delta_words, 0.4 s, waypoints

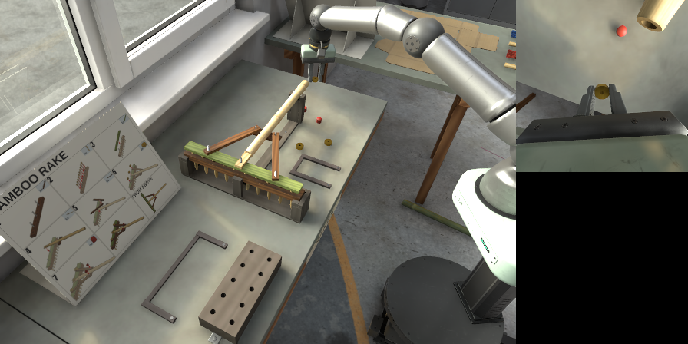R 203 801 1239, 0 100 0, -100 0 -5, 23. Camera 878, 0 72 69, 100 0 0

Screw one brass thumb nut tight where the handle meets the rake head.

R left 19 up 81 near 37 ccw 3 close 23
